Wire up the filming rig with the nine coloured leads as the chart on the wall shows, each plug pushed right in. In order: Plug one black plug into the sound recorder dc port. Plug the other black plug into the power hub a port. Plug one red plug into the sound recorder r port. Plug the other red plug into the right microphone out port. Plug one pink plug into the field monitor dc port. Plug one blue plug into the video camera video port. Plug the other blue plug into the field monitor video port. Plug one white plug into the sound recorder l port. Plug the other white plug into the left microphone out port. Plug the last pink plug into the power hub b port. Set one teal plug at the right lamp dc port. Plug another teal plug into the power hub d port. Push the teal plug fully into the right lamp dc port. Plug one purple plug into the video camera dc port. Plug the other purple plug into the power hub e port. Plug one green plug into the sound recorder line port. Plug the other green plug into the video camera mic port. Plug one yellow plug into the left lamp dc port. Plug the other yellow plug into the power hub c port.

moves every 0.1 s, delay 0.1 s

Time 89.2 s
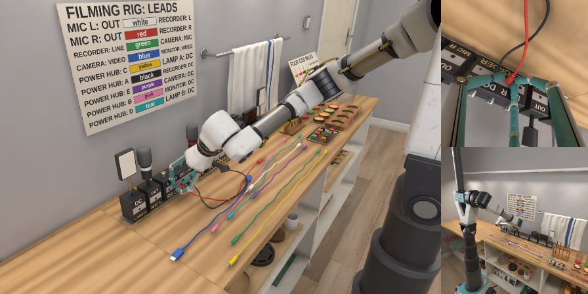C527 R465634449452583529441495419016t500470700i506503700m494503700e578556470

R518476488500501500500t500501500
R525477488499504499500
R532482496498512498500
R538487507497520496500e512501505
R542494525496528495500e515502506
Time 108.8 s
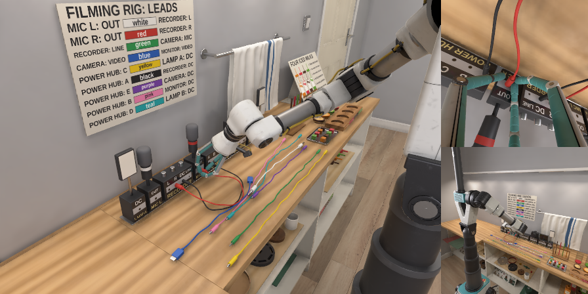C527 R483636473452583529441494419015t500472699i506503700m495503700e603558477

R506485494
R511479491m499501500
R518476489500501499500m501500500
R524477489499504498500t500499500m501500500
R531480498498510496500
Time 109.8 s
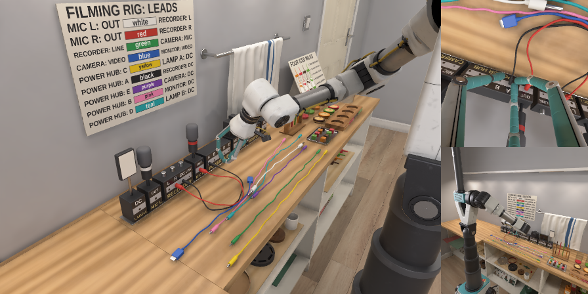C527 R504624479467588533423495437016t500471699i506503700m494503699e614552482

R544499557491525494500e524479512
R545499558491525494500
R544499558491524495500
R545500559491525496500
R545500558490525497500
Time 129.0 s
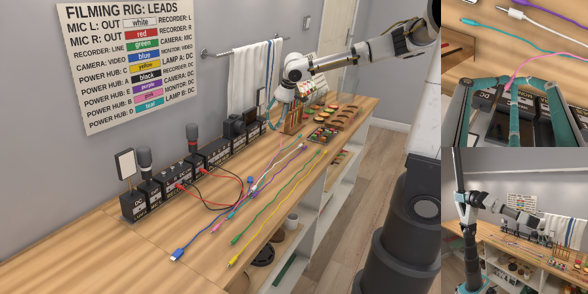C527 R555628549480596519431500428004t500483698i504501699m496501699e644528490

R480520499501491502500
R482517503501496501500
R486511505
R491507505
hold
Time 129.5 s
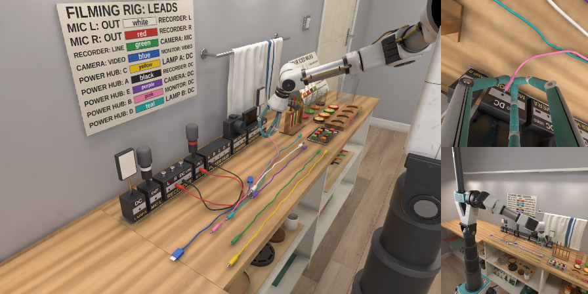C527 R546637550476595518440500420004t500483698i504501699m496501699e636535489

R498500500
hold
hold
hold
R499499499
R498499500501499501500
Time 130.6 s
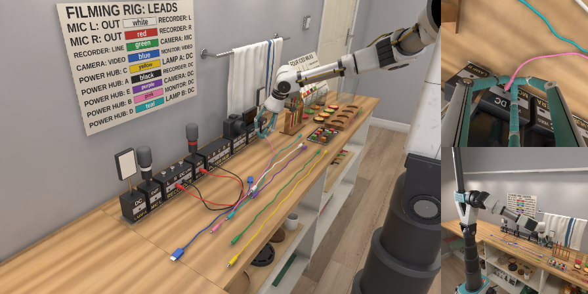C527 R543638552475595519441500419004t500483698i504501699m496501699e634536489

R499498500
hold
R499498499
hold
hold
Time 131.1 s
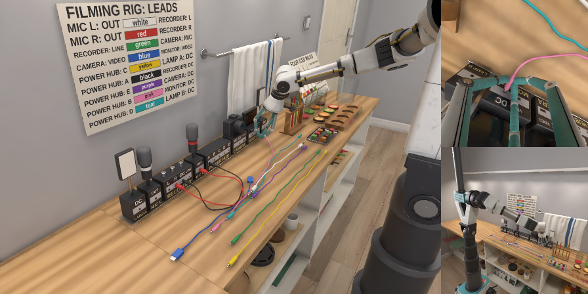C527 R543638552475595519441500420004t500483698i504501699m497502699e633536489

hold
R500497499
R500495499501499501500
R500494499
R499494499501499502500
R499494500501500502500
R499495500
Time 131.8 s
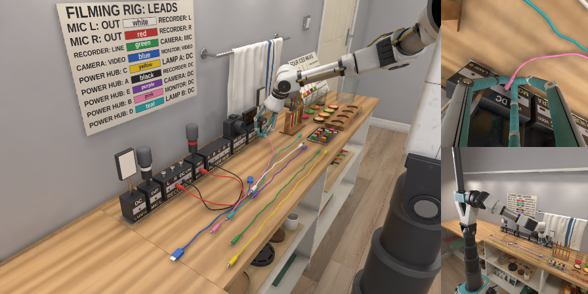C527 R543637552473594519441500419004t500483698i504501699m497501699e635536489

R499495500501500501500
hold
hold
hold
Rt500494500i501502500m497502501
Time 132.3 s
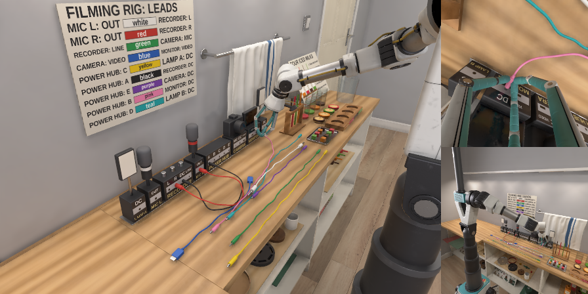C527 R543636552473594520441500419004t500483698i505501699m497501699e635535489

hold
Rt500495499
Rt500494500
Rt500497501m500501500
hold
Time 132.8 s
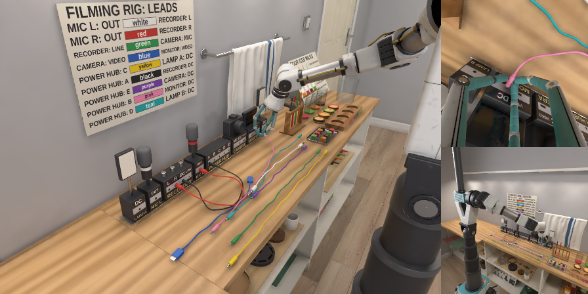C527 R543636552472594520441500419012t500477698i506503699m495503700e635535489

hold
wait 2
R500498497501500501500t500499500
R501499496502500503500
R503501495505500507500
R505503495508499510500
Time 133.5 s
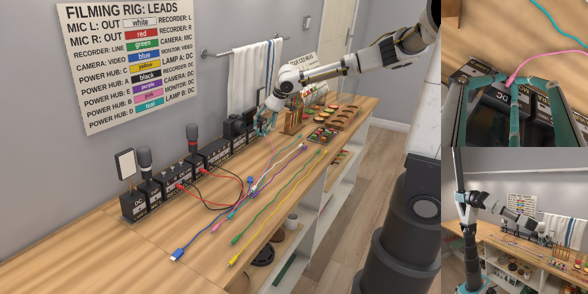C527 R543636552470593521441500419014t500474699i506503699m494503700e636535489

R505503495508499511500
R504502495507499509500
R502501496504499506500i499500500
hold
hold
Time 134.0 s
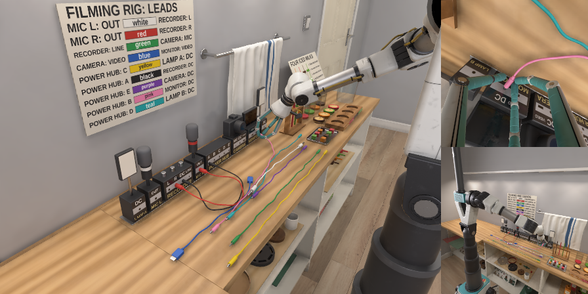C527 R543637551458586530443500418014t500474699i506503700m494503700e645535486

hold
R500498498500502500500
R499498497500504500500
R498499496500505500500
R498499497500505500500
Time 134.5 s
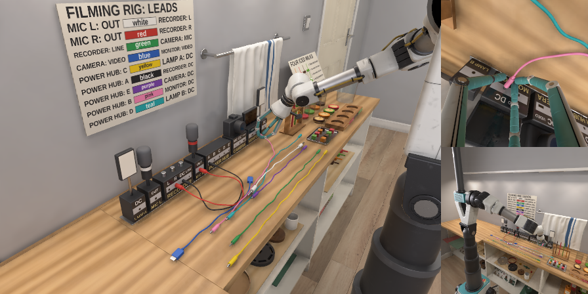C527 R543637551459586531439500420014t500474699i506503700m494503700e645536486

hold
R500499498
R501499498
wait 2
R500499498500501500500
R500499498500502500500
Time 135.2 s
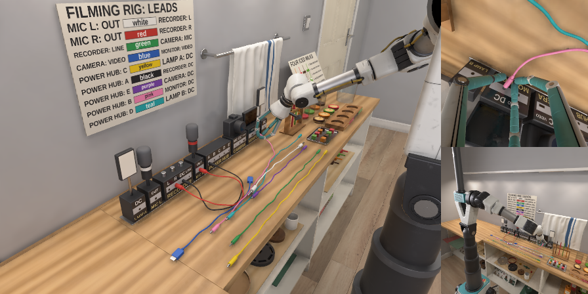C527 R543637551460586532437500422014t500474699i506503700m494504700e645537486

R500500498500503500500
R500500498
hold
R500498498501501500500
R500498498
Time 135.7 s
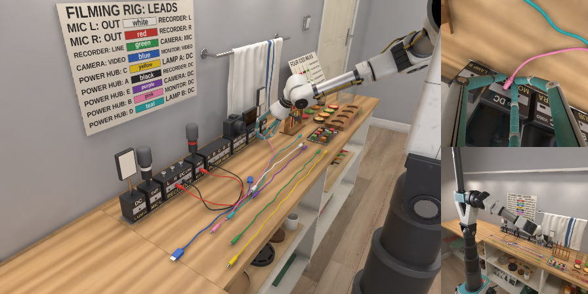C527 R543638551461586533435500424014t500474699i506503700m494504700e645538485

hold
hold
R500498499t500502501i497498500m503498500
Rt500504501i496498500m504498500
R501498500t500505500
Rt500506499
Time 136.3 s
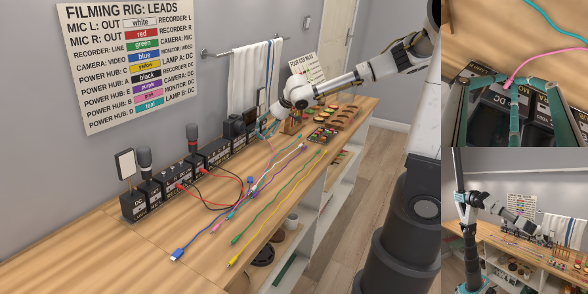C527 R543638551461586534435500424010t500477700i505502700m495502701e645538485

R501497500500499500500t500506500m503499499
R501497499t500505500
R502495500500497500500t500503499i493496497m508496497
R502494500500495500500t500508496i485492493m515491493
R502493501500494500500t500514494i478487489m522487489
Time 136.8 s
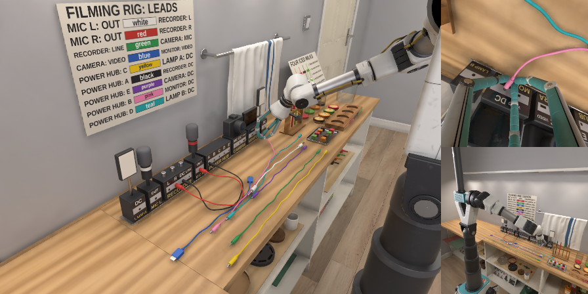C527 R543637551460586533436500423007t500482700i505503701m495503701e645537486

R501494501500495500500t500515494i477488488m523487488
R499496500500497500500t500514495
R498497500
hold
hold
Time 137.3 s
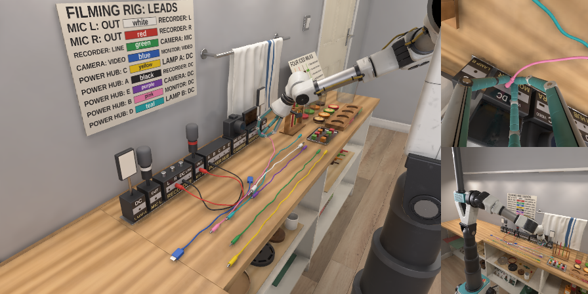C527 R543636552459586530441500419004t500483698i505501700m497502700e645535487

hold
R498497500t500522492i467482481m532482481
R496497501t500529489i460478475m539478475
R494497503t500529488i459478474m539477474
R492496504m539477474
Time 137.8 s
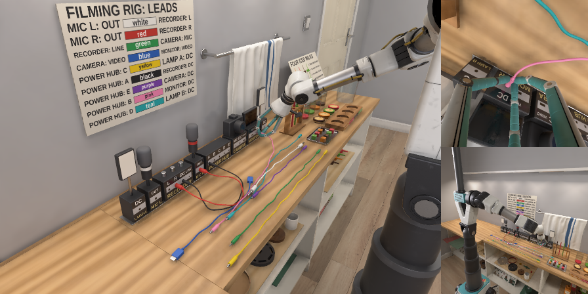C527 R543636552459586530441500419003t500484697i505501700m499501699e645535487

R491496503
R491496503
hold
hold
hold
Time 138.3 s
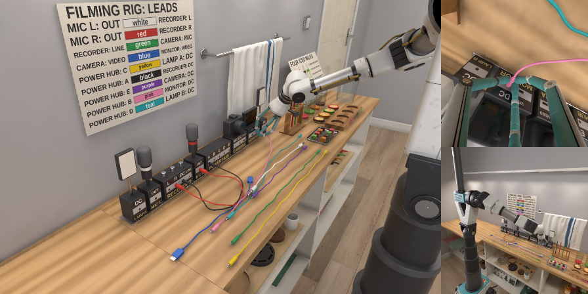C527 R542636553459586530441500420003t500485697i506501700m500502699e643536487

hold
R496496500t500522492i464482479m531481480
R497497500t500518494i468485483m526483484
R498497499t500515496i472487486m523486487
R500498499t500513497i475488488m520487489
R500498498t500511497i477489489m518488490
Rt500511497i478490490m517489491
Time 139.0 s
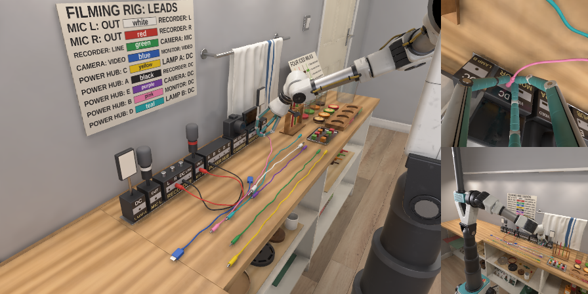C527 R542636553459586530441500419004t500483698i506501700m499502699e644536487

R500498499t500510497i479491491m516490491
Rt500510498i480491492m516490492
Rt500509498i481491492m515491492
hold
Ri481492492
Rt500496500i499502499m496501500
hold
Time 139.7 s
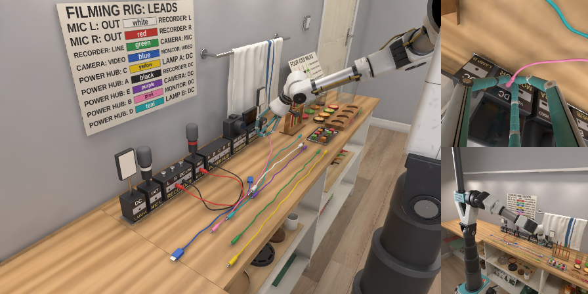C527 R542636553459586530441500419005t500483698i506501700m498502700e644536487

Rt500497499m497501500
Rt500496500
R501499498t500495501
Rt500495502
hold
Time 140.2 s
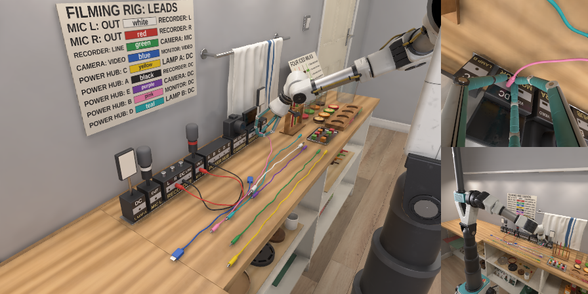C527 R542636553458586530441500419013t500475699i506503700m494504700e644536487

hold
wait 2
R501495497
R502492495
R505484493
R509478489
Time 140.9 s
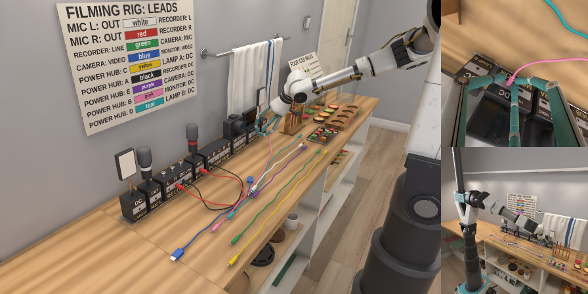C527 R543633552458586530441500419014t500474699i506503700m494504700e646534487

R515475483500501500500
R517477475500504501500
R510482464501510502500
R498487452501516502500
R485494439502522503500e500519493
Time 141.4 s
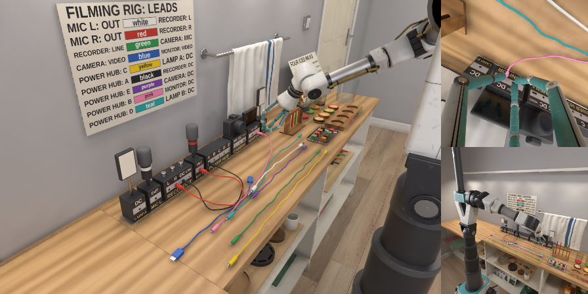C527 R548625540461585536432500426014t500474699i506503700m494503700e655527486

R475498431503526504500e487539490
R470501426504529505500e474557485
R469501425505530504500e461569478
R469502425505531503500e449575470
R469502426505531503500e438574462
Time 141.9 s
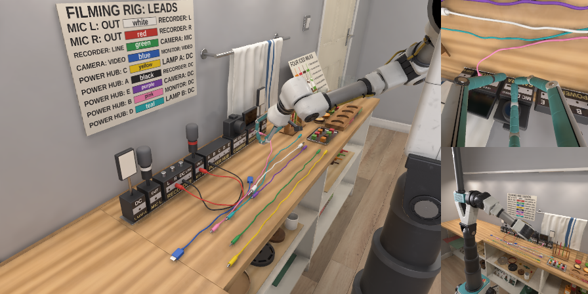C527 R536625509476580554408498462014t500474699i506503700m494503700e642552478

R468502426506531502500e429570454
R469503428506530501500e425560449
R473507434505526501500
R478512444504521500500
R484513459503514500500
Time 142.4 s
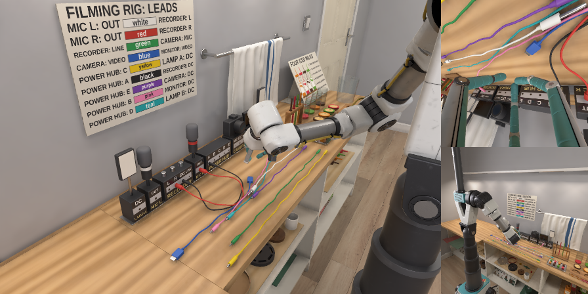C527 R524628479500576565400496504014t500474699i506503700m494503700e611578456

R490512473502509500500
R495508486
hold
hold
hold
